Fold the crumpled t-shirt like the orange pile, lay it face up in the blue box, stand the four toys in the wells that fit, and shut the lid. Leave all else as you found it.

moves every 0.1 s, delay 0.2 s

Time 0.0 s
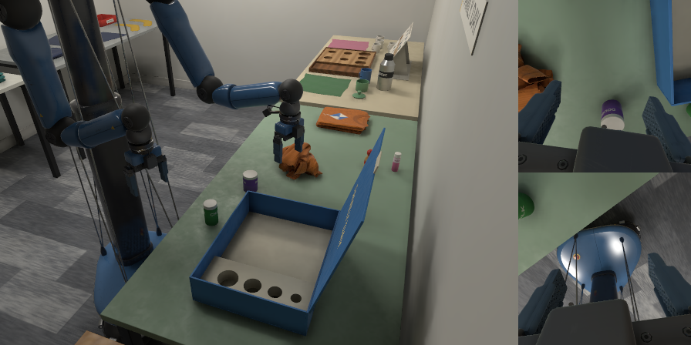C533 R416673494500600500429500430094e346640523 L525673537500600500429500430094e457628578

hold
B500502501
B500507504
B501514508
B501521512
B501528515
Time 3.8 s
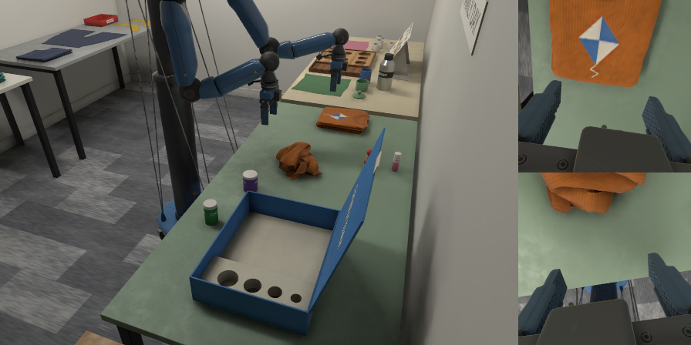C533 R510673611500600500464500407094e434640609 L591673696500600500464500407094e513628705

R515504477 L484502463500516500500
R515504477 L484501463500516500500
R515503477 L484501463500516500500
R515503477 L484502463500516500500
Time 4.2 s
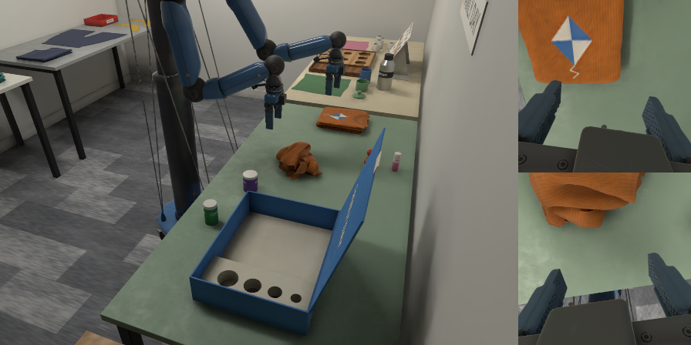C533 R515674604500600500464500407094e439640608 L586673685500600500449500414094e509630701

R515503478 L484501464500516500500
R515503478 L484501464500516500500
R515503478 L485501464499516500500
R515503478500501500500 L485501464499516501500
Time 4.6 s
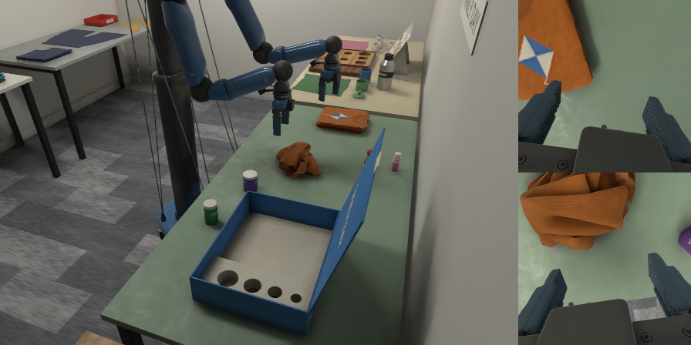C533 R523676593500600500464500407094e446639606 L578674666500600501427501431094e506631695

R515503478 L484502464500516501500
R515503478 L484501463500516500500
R515503478 L485501463500516500500
R514503479 L486501467500515500500
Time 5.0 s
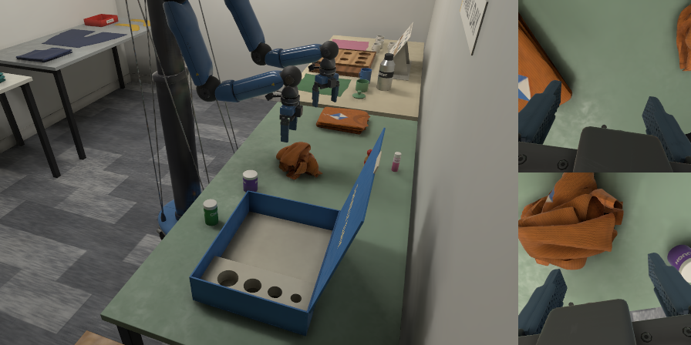C533 R529678583500600501464501407094e453637603 L571675650500600501412500452094e504631690

R509501487 L491500480499509500500
L497500494499503500500
hold
hold
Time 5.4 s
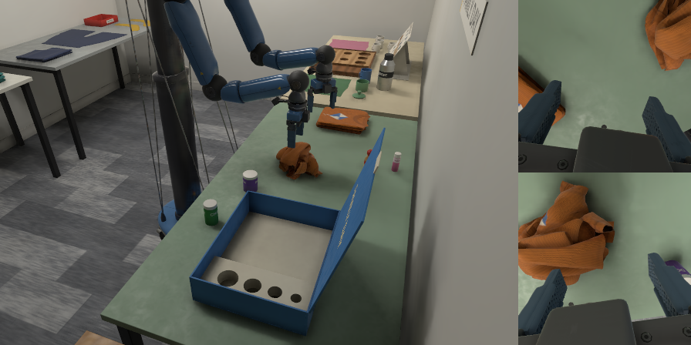C533 R534679575500600501464501407094e459635599 L567675638500600500405500468094e503629684

R499500501
hold
hold
R500500501
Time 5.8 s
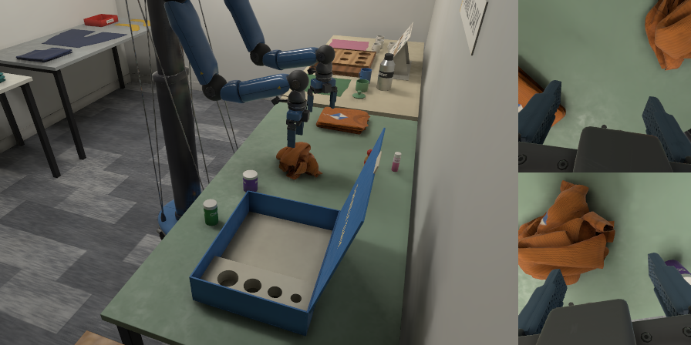C533 R534679576500600500464500407094e459635599 L567675639500600500405500468094e503630685

hold
hold
hold
R498504499500493499494
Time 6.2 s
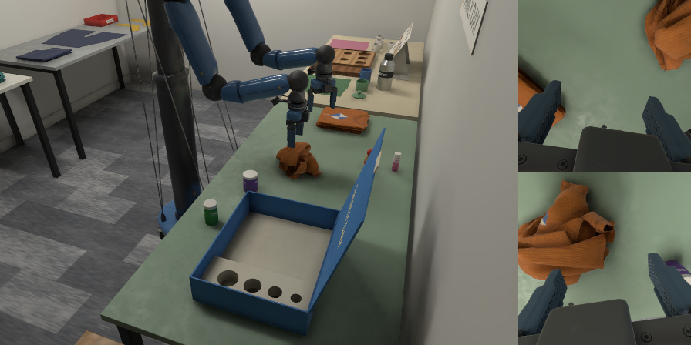C533 R534679576500600500464500407094e459635599 L567675638500600500405500468094e503630685

R497508498500486497489
R496509498501484497500
R496508498501484497483
R496508498500484497500
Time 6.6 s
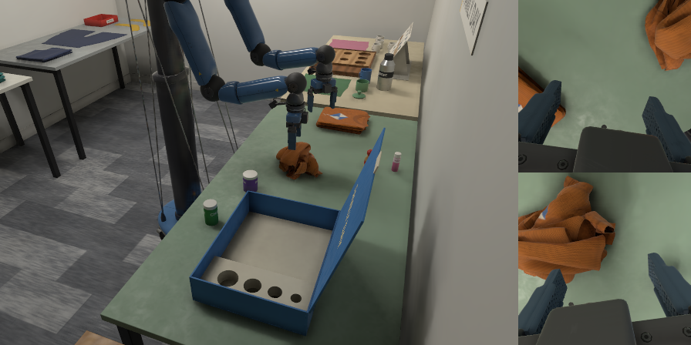C533 R533681576503600501477501403089e457635600 L567675639500600500405500468094e503630685

R497508498500484497495
R497508499501484497500
R496509499501484497494
R496509498501484497500
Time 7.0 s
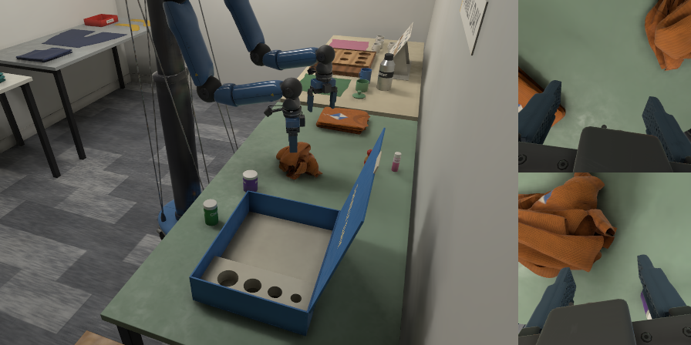C533 R532685575506600503502503400072e454636600 L567675639500600500405500468094e503630685

R496508498500484497494
R496508499500484498500
R496509499501484498495
R496509498501485497500
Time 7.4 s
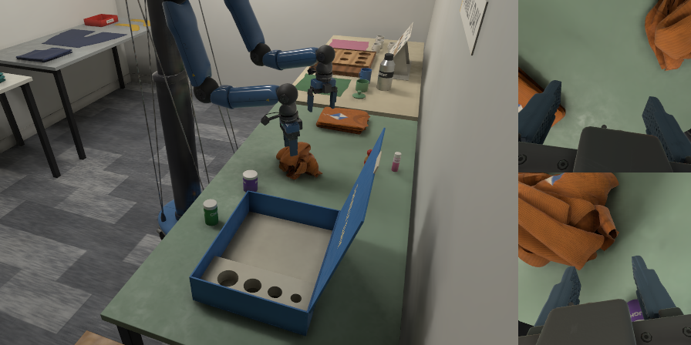C533 R530689574510599506527503404060e451637600 L567675638500600500405500468094e503630685

R496508498501485497494
R496508499500484497500
R496508499500484497494
R496509499501484497500
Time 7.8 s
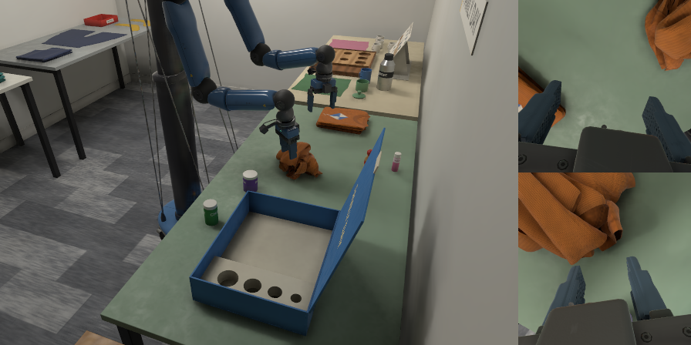C533 R529693574512599510550503413049e449638600 L567675639500600500405500468094e503630685

R496508499501484497495
R496508499500484497500
R496508499500485498500
R498505499501491499500
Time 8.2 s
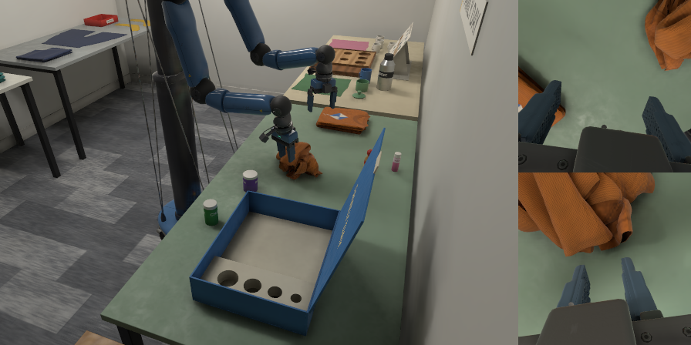C533 R527697573513598514570501428038e447638600 L567675639500600500405500468094e503630685

hold
hold
hold
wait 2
R499499500
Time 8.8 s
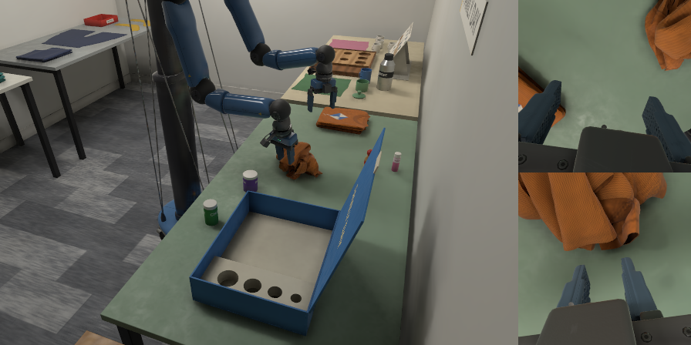C533 R526699573513598517577500437038e447638600 L567675639500600500405500468094e503630685

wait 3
R505515501499500500500
R509530502499500500497
R508531503
R507525503499500500500
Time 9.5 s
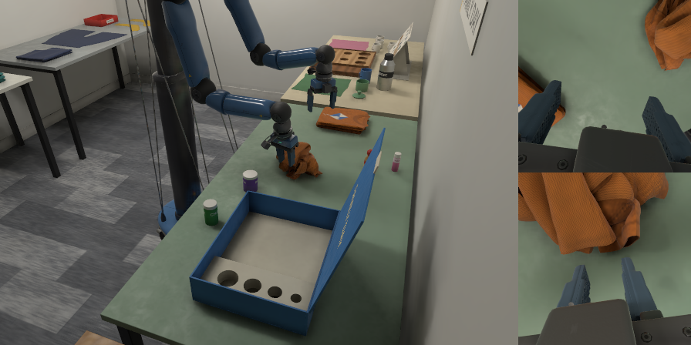C533 R527704573513598516577500436038e448638599 L567675639500600500405500468094e503630685

R504521503498500501500
R501517503498500501508
R500513504498500501500
R500511503498500502500
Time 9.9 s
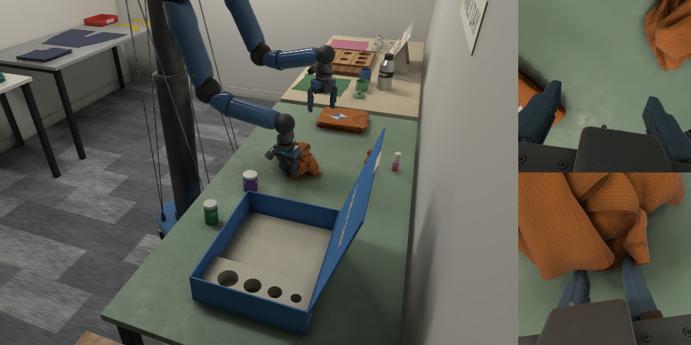C533 R530715574511598514577500437038e452637598 L567675638500600500405500468094e503630685

R501509502498500502500
R501506502
R501502501499500500500
R500501501
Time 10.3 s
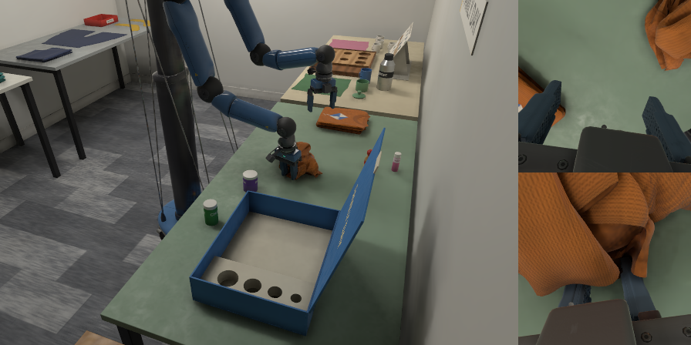C533 R530719575509599511577500437036e455636598 L567675639500600500405500468094e503630685

hold
hold
hold
hold
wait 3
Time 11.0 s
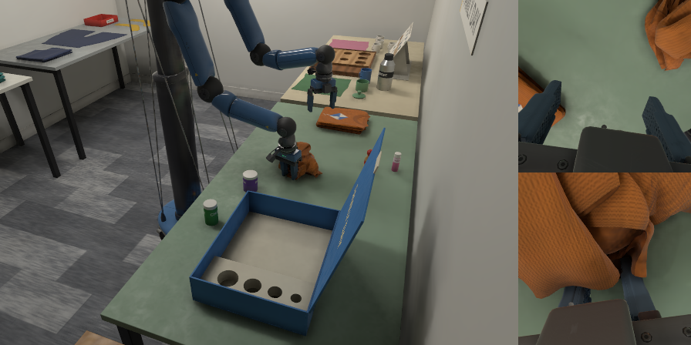C533 R530720576510599510577499437036e455636598 L567675639500600500405500468094e503630685

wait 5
R499501500500500501493
hold
hold
hold
R499501500501500500497
hold
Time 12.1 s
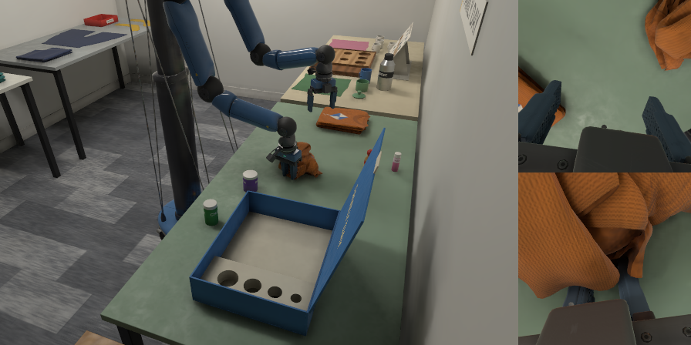C533 R530720576509599510577499437029e455636598 L567675639500600500405500468094e503630685

hold
R499501501500500501495
hold
R499501500
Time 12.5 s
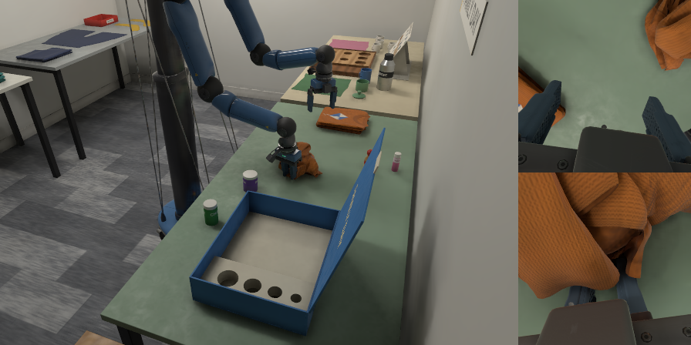C533 R530720576510599511577500436022e455636598 L567675639500600500405500468094e503630685

R499501500500500500493
hold
R499501500500500500497
hold
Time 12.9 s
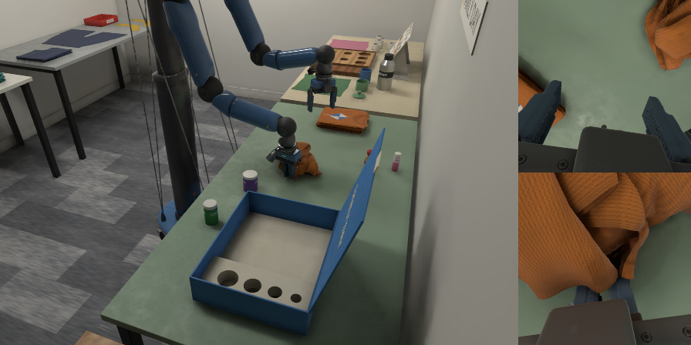C533 R530720576509599510577499436015e455636598 L567675639500600500405500468094e503630685

hold
R499501500501500501497
R499501500501500501497
R499501500500500500497
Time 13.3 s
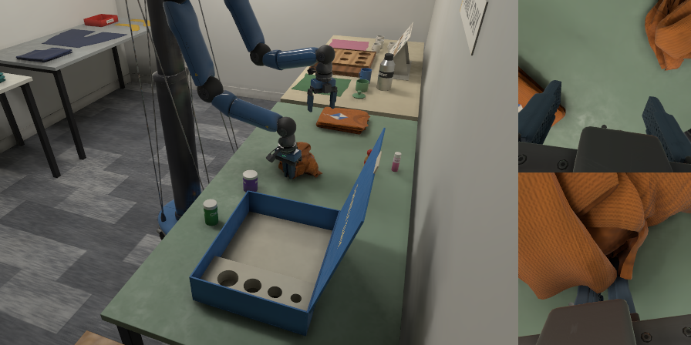C533 R530720576510599510577499436009e454636598 L567675639500600500405500468094e503630685

hold
hold
hold
hold
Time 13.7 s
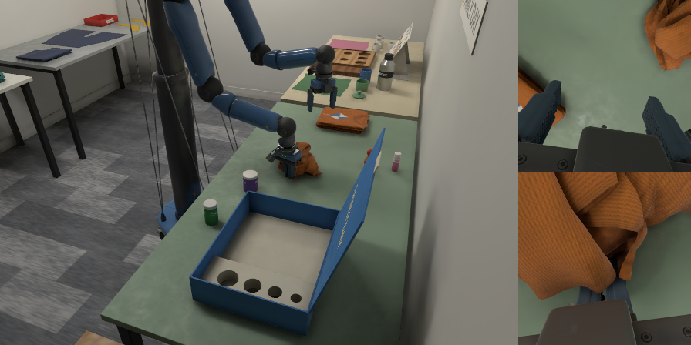C533 R530720576510599511577499436007e455636598 L567675639500600500405500468094e503630685

hold
hold
R499501501500500501490
hold
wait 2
